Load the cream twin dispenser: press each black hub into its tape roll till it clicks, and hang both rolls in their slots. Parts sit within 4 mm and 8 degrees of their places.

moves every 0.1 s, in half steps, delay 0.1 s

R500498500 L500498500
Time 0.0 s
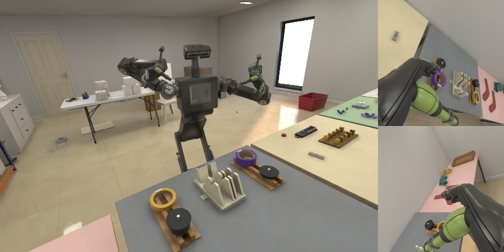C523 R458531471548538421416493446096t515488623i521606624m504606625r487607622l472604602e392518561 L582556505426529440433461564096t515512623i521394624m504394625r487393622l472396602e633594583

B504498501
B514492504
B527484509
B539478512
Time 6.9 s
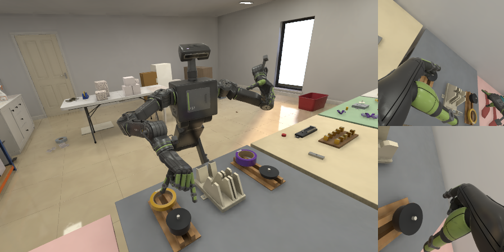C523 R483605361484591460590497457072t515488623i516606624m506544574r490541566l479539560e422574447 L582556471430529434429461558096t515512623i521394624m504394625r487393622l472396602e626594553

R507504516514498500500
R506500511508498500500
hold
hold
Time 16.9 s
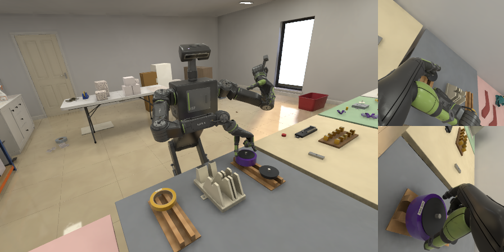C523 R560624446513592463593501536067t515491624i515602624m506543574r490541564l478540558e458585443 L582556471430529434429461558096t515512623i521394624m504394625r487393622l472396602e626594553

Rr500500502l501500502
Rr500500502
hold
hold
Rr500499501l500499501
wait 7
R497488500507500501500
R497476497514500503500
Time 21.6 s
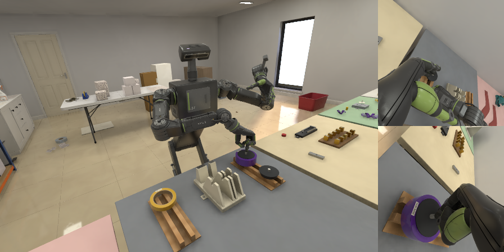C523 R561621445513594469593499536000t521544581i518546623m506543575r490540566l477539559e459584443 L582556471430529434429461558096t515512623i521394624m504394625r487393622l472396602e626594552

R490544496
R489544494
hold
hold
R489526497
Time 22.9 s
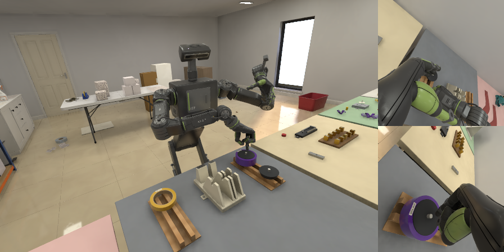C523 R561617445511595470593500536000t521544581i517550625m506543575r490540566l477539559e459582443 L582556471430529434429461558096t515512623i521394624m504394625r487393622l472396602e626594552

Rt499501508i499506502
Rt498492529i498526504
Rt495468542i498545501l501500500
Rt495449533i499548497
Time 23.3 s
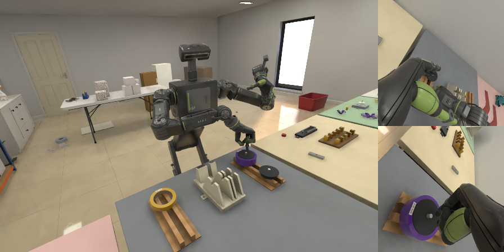C523 R561617445511595470593501536000t520542599i515564628m506543575r490540566l477539559e459582443 L582556471430529434429461558096t515512623i521394624m504394625r487393622l472396602e626594553

Rt496454515i500534495l501500500
Rt498471501
hold
Rt500496499
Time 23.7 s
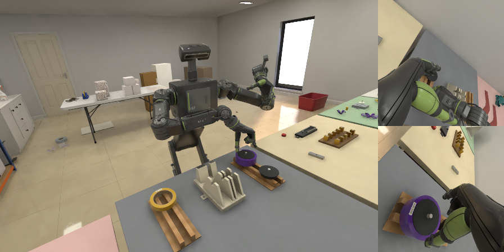C523 R561617445511595470593501536070t515489623i515605624m506543575r490540566l478539559e459582443 L582556471430529434429461558096t515512623i521394624m504394625r487393622l472396602e626594553

hold
R503496494
R513490479499502499500
R525486460499504499500e525482500
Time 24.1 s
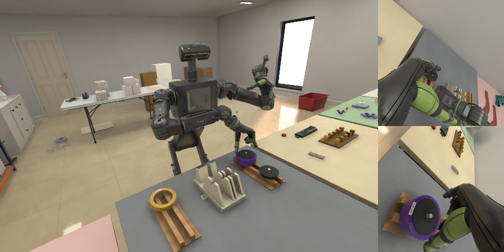C523 R561617444511595470593500536071t515488623i515606624m506543575r490540566l478539559e461582443 L582556471430529434429461558096t515512623i521394624m504394625r487393622l472396602e626594553

R541490442497508497500
R551496432497510497500
R551500429496510499500
R544504436494508497500
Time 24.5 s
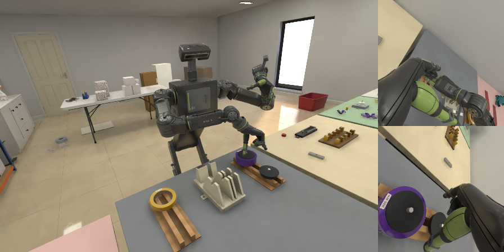C523 R571616431510594468595500530071t515488623i515606624m506543575r490540566l478539559e471579444 L582556471430529434429461558096t515512623i521394624m504394625r487393622l472396602e626594553

R531510452
R516512470499502499500
R504506487499502499500
hold
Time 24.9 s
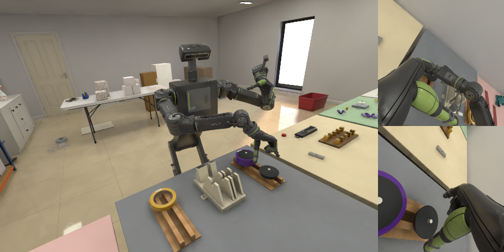C523 R577618421510593466596500527071t515488623i515606624m506543575r490540566l478539559e477579446 L582556471430529434429461558096t515512623i521394624m504394625r487393622l472396602e626594552

hold
hold
hold
R496518496
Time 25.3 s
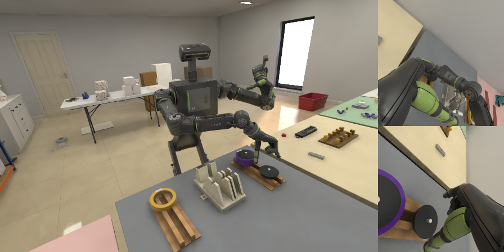C523 R577618421510593465596500527071t515488623i515606624m506543575r490540566l478539559e477579446 L582556471430529434429461558096t515512623i521394624m504394625r487393622l472396602e626594552

R496538490
R499548487
R501544484
R500534489
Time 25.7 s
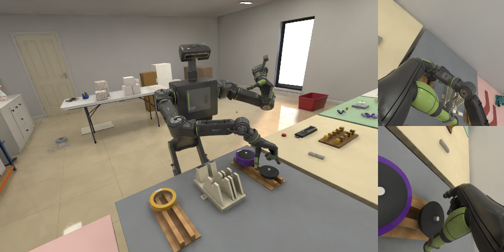C523 R577628418510593465596500527071t515488623i515606624m506543575r490540566l478539559e478584448 L582556471430529434429461558096t515512623i521394624m504394625r487393622l472396602e626594552

R500522494
R500508497
hold
hold
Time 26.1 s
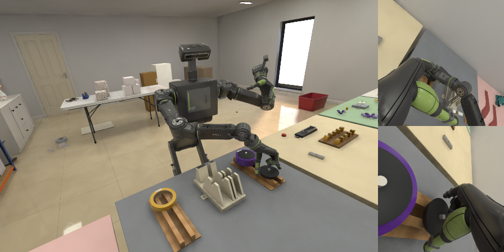C523 R578631417510593465596500527071t515488623i515606624m506543575r490540566l478539559e479586448 L582556471430529434429461558096t515512623i521394624m504394625r487393622l472396602e626594552

R496498501
Rt500505501i500490502
Rt500511501i500483502
Rt500511501
Rt500511500i500495500
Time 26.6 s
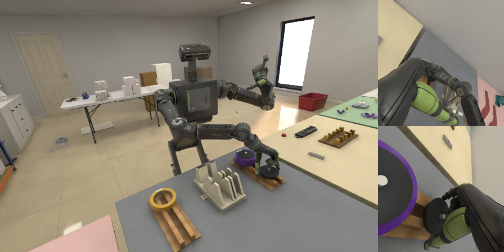C523 R578631417510593465596500527055t515497624i515592626m506543575r490540566l478539559e479586448 L582556471430529434429461558096t515512623i521394624m504394625r487393622l472396602e626594552

Rt500502500
Rt500506501i501493501m500500498r500501498l501500499
Rt500510502i501485501m500500497r500500497l501500497
Rt500514502i501484501m500500497r500500497
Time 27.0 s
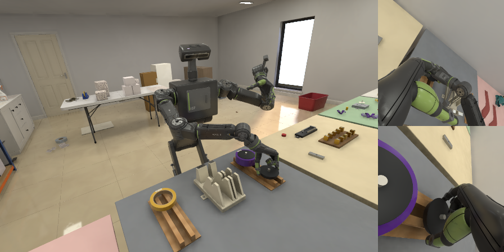C523 R578631417510593465596500527053t515498624i516591626m506544573r490540565l479539558e479586448 L582556471430529434429461558096t515512623i521394624m504394625r487393622l472396602e626594552

Rt500516501i500485500m500500497r500500497l501501497
Rm500500497r500500497l501501497
Rm500500497r500500497
Rm500500497r500500497l500500498
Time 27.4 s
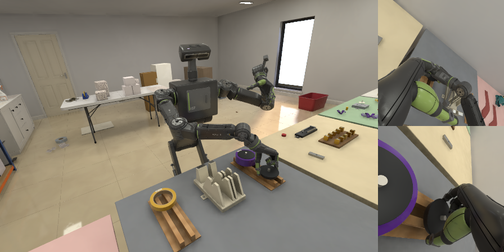C523 R578631417510593465596500527052t515499625i515589626m506544570r490540561l479540555e479586448 L582556471430529434429461558096t515512623i521394624m504394625r487393622l472396602e626594552

hold
Rm500500497r500501497l500500498
hold
R499496501m500500497l500501498
R499496504
Rm500501498r500501499l500501499
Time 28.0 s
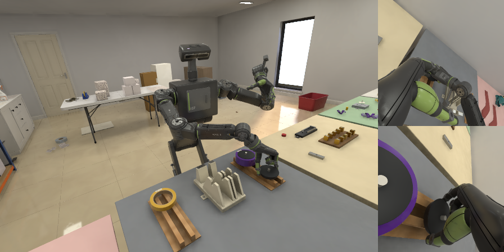C523 R578631417510593465596500527052t515499625i515589626m506544565r490541557l478540552e479586448 L582556471430529434429461558096t515512623i521394624m504394625r487393622l472396602e626594552

hold
hold
R493472499t501515501r499501499l500501500
R484444496e489470489
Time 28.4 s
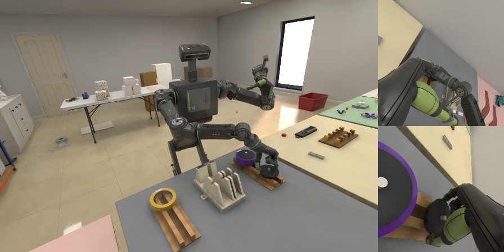C523 R577627417510593465596499527052t515499625i515589626m506545563r490542556l478542551e479585448 L582556471430529434429461558096t515512623i521394624m504394625r487393622l472396602e626594552

R465424493501506499500e467458479
R443422489501514499500e448464476
R425430482500518500500e435470477
R415440478500518500500
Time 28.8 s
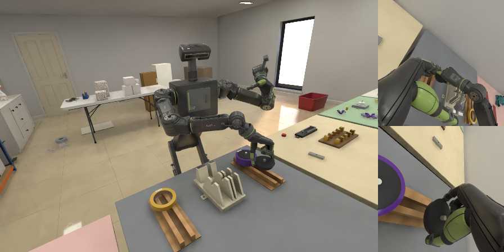C523 R564612413507593464599499517052t516499625i515589626m506545563r490542556l478542551e467577443 L582556471430529434429461558096t515512623i521394624m504394625r487393622l472396602e626594553

R408454476503518500500
R405464476503518500500
R401472475501520501500
R400478473501522501500
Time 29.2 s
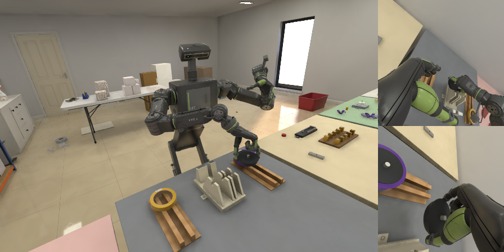C523 R546606409503594465600499504052t516499625i515589626m506545563r490542556l478542551e450574441 L582556471430529434429461558096t515512623i521394624m504394625r487393622l472396602e626594553

R400484473503522500500e422490504
R398488475503522500500e419492510
R398490475500522500500e424496514
R400494473500522500500e425496519
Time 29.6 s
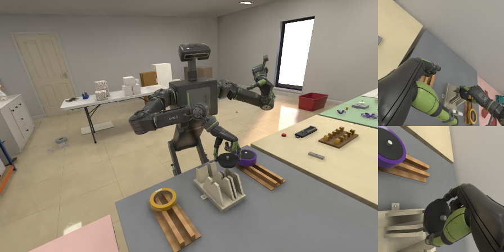C523 R524603403497594466599499487052t516499625i515589626m506545563r490542556l478542551e432573443 L582556471430529434429461558096t515512623i521394624m504394625r487393622l472396602e626594553

R400500473503522500500
R400502473503520500500
R400506473501520501500
R401510475501522501500
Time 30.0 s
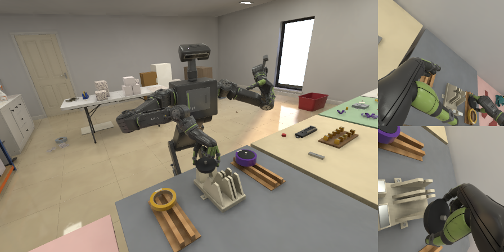C523 R502604397492594468596499472052t516499625i515589626m506545563r490542556l478542551e416573449 L582556471430529434429461558096t515512623i521394624m504394625r487393622l472396602e626594553

R401512475500522500500
R400516473500520500500
R404522475501518501500e448494535
R405528473501518501500
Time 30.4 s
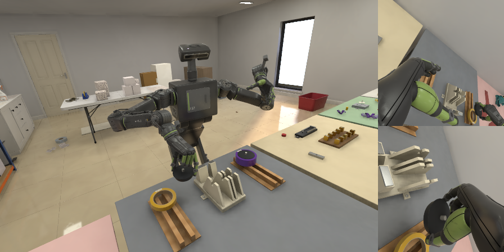C523 R480608391487595470590499457052t516499625i515589626m506545563r490542556l478542551e404573457 L582556471430529434429461558096t515512623i521394624m504394625r487393622l472396602e626594553

R409538475501516501500
R418546480500512500500
R445546487500508500500t499515501r500501500
R470540493
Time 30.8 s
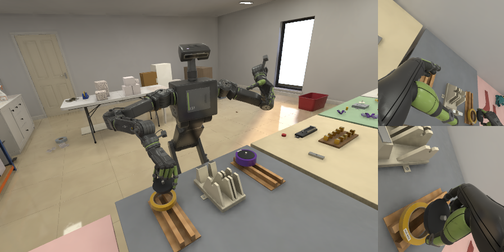C523 R463619386484595473586500449052t515499625i515589626m506545563r490543556l478542551e396574463 L581556471430529434429461558096t515512623i521394624m504394625r487393622l472396602e626594553

R490522499
R499504501
hold
hold
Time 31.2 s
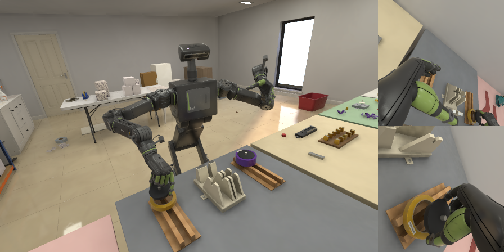C523 R462621386484595472586500449052t515499625i515589626m506545563r490543556l478542551e396575464 L582556471430529434429461558096t515512623i521394624m504394625r487393622l472396602e626594553

hold
hold
hold
R503498503
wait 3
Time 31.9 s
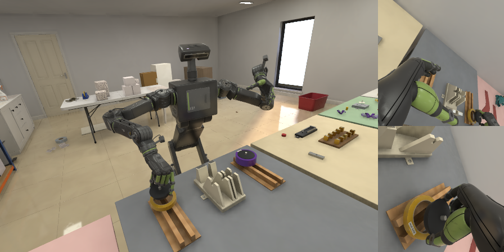C523 R462621386484595472586500449052t515499625i515589626m506545563r490543556l478542551e396575464 L582556471430529434429461558096t515512623i521394624m504394625r487393622l472396602e626594553

R504506504493500504500
R507514507489500509500t501515501
R509520508490500507500
R506524506490500504500
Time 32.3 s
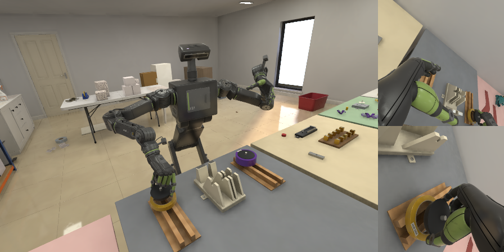C523 R463624386480592467586500448052t515499625i515589626m506545563r490543556l478542551e396576464 L582556471430529434429461558096t515512623i521394624m504394625r487393622l472396602e626594553

R501522504
R499516501
hold
hold
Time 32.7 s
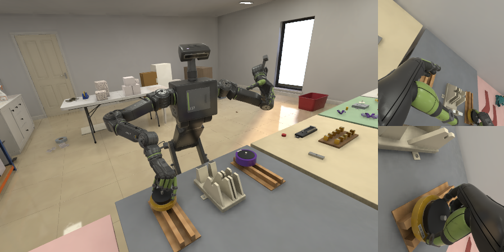C523 R463628386479591465586500448052t515499625i515589626m506545563r490543556l478542551e396577464 L582556471430529434429461558096t515512623i521394624m504394625r487393622l472396602e626594553

hold
Rt500508501i500493501
Rt500501500i500499500
R500498503t500498500i500502500
Rt500496500i500503500
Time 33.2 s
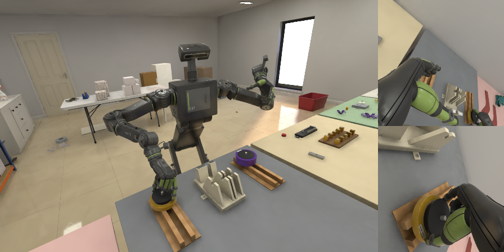C523 R464628386479591465586500449055t515498624i515591626m506545563r490543556l478542551e396577464 L582556471430529434429461558096t515512623i521394624m504394625r487393622l472396602e626594553

Rt500491499i500511499m500499503r500499502l500499501
Ri500512499m500500506r500500504l501498505
Rt500497500i500507499m500499507r500499504l500499503
Rm500500506l501499505
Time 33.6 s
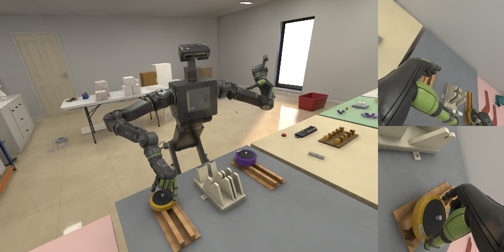C523 R464628386479591465586500449069t515489623i515603625m506544569r490542560l478540554e396577464 L582556471430529434429461558096t515512623i521394624m504394625r487393622l472396602e626594553

Rm500500505r500497504l501499504
Rr500498504
Rm500500502r500499504l500499502
Rl500500502
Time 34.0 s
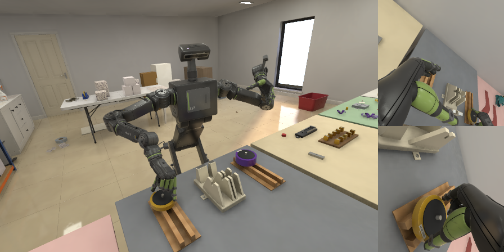C523 R464628386479591465586500448065t515491624i515599626m506544573r490540564l479539558e396577464 L582556471430529434429461558096t515512623i521394624m504394625r487393622l472396602e626594553

R499492501504500499500r500500502l500500501
R496480499513500493500
R493470499516500490500
R493462501
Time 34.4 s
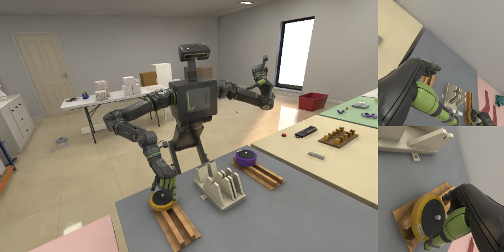C523 R463626386482594470586500448065t515491624i515599626m506544574r490540566l478539560e396576464 L582556471430529434429461558096t515512623i521394624m504394625r487393622l472396602e626594553

R494468503
R499482501
hold
hold
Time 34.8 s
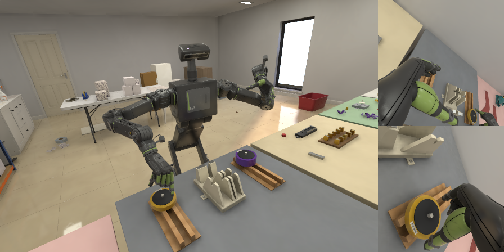C523 R462621386483595472586500449065t515491624i515599626m506544574r490540566l478539560e396575464 L582556471430529434429461558096t515512623i521394624m504394625r487393622l472396602e626594553

hold
Rt505503501i501506498m500500502
Rt531520501i503518493m499499515r500500505l501500501
Rt555550490i507532483m498528545r499510535l500501516
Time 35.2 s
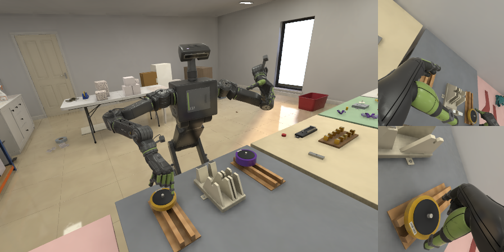C523 R462621386483595472586500448062t524495625i516603625m506543578r490540567l479539560e396575464 L582556471430529434429461558096t515512623i521394624m504394625r487393622l472396602e626594553

Rt553576470i509538475m498581544r494552554l492522540
Rt519587454i509531475m499602515r493596531l481562537
Rt487568460i506516485m500578487r494589501l480580508
Ri503507492m501533482l486558488
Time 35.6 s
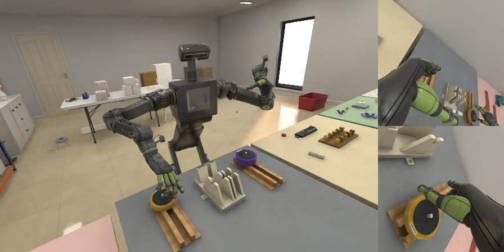C523 R462621386483595472586500448036t573589583i526641601m504640614r483625614l462594603e396575464 L582556471430529434429461558096t515512623i521394624m504394625r487393622l472396602e626594553

Rt488512493i499498501m500506494l496523487
Rt495495505i493480516m499478512r500496502
Rt494480512i490449526m499433515r503451516l502483511
Rt484466512i493423520m501405483r506411494l512440509
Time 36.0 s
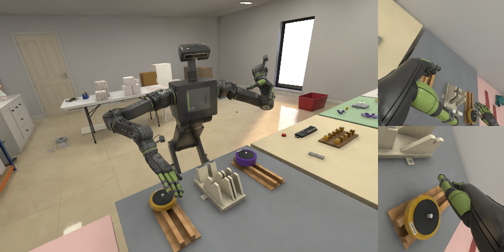C523 R462621386483595472586500448008t556595583i520617619m503620623r483624613l459614593e396575464 L582556471430529434429461558096t515512623i521394624m504394625r487393622l472396602e626594553

Rt472457502i497436507m503424457r506416462l518426483
Rt472462494m502464456r504453447l515443462
Rt480474495l510480464
R500498503t491489496i500497499m500498493l504497484
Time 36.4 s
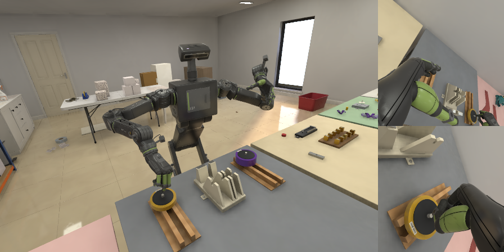C523 R462621386483595472586500448000t527549584i516554626m506544579r490540570l477539567e396575464 L582556471430529434429461558096t515512623i521394624m504394625r487393622l472396602e626594553

Rt497497498i500497499m500499495l501499494
R499504501t497498497i501495499r500500499l500500496
R497518500m500500498
R497524500500498500500
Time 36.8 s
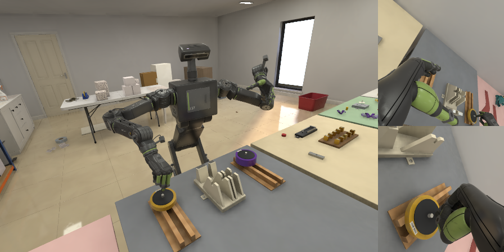C523 R462624386483595472586500449000t521544580i517548624m506543574r490540566l478539560e396576464 L582556471430529434429461558096t515512623i521394624m504394625r487393622l472396602e626594553

R500522500
R499520501
R497524503
R494530503i499502501
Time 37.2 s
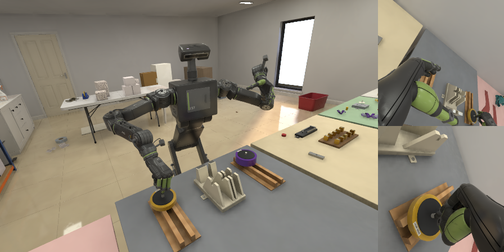C523 R462625386485594471586498449000t521544580i518545623m506543575r490540566l478539560e396577464 L582556471430529434429461558096t515512623i521394624m504394625r487393622l472396602e626594553

R494538503
R492540503
R490540504i499506502
hold
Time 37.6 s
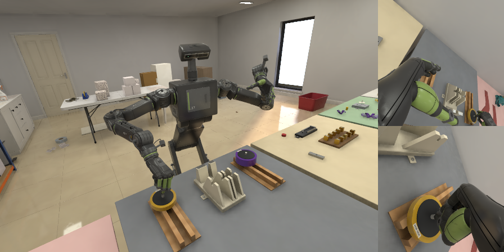C523 R463625385485594470586497449000t521544580i518543623m506543575r490540566l478539560e396577464 L582556472430529434429461558096t515512623i521394624m504394625r487393622l472396602e626594553

hold
R492520506
R493502504i499507503
R497486503i499506502
R500470503i499506502
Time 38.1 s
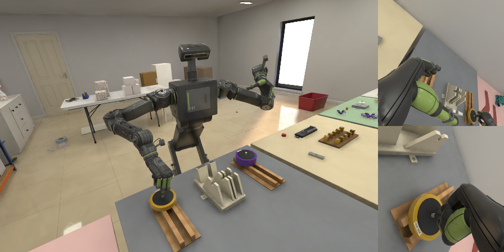C523 R462625386484595472586500449000t521544580i517549625m506543575r490540566l478539560e396576464 L581556470430529435429461558096t515512623i521394624m504394625r487393622l472396602e626594553

R501472504i499502501
R500486506i500499500
hold
hold
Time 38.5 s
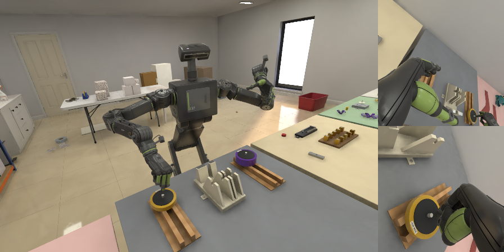C523 R462621386484595472586500449000t521544580i517548625m506543575r490540566l478539560e396576464 L582556471430529434429461558096t515512623i521394624m504394625r487393622l472396602e626594553

hold
Rt499500510i499513503m500501504r500500501
Rt497487532i498541503m499511522r500499512l500499506
Rt496459541i498568492m498545539r498523540l499505528
Rt496430522i505569480m498577530r497562546l495539544
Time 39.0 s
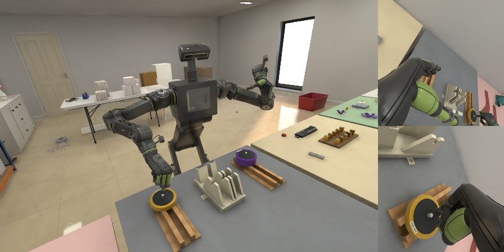C523 R462621386484595472586500449004t519539602i516570629m505548589r490539574l478538564e396576464 L582556471430529434429461558096t515512623i521394624m504394625r487393622l472396602e626594553

Rt497434498i503544481m499575509r497589522l491581522
Rt498457485i504518487r500569498l493579495
Ri502507493
Rt500495494r501510494
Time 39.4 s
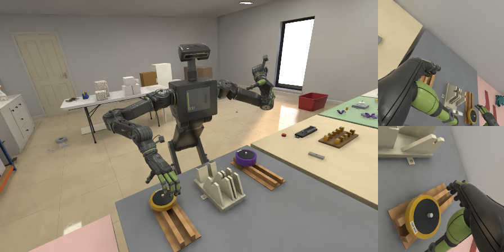C523 R462621386484595472586500449096t515467610i519627610m504628609r487626608l469618592e396576464 L582556471430529434429461558096t515512623i521394624m504394625r487393622l472396602e626594553

R500496503t500502502i501493506m500495505r500495505l503495505
R501488507493496501500t500512509i501489509m500489510r500489509l503489511
R504482513486490506500i500489509m500489509r500488510
R506486523477486509500t500511507r500495504
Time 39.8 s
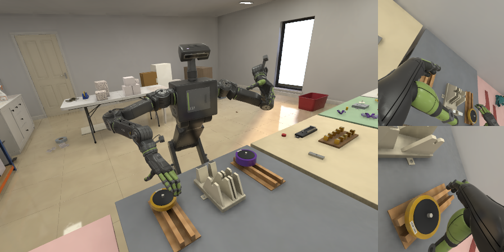C523 R462620387483593469587499451096t515471613i521620615m504623615r488622612l472615594e394575465 L582556470430529434429461558096t515512623i521394624m504394625r487393622l472396602e626594553

R509494531473482510500i500496503m500495504r500496503l500499501
R507502533472480511500t501498499i500499500m500499500
R507506530470480513500t500493496i500498501m500498502
R507510530470480513500t500498499
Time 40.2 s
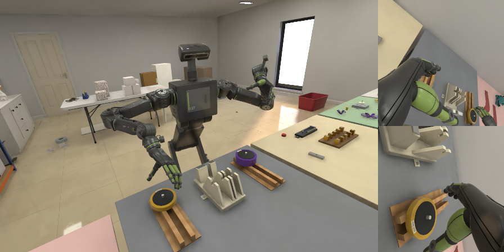C523 R464619392482584448593498464096t515477617i521616618m504617619r488617616l472613596e389574470 L582556471430529434429461558096t515512623i521394624m504394625r487393622l472396602e626594553

R509514528472482511500t500503502
R506514525477486509500
R506512520486490506500t500503502i500499501m500499500
R503506511493494501500t500506502i500496502m500497501
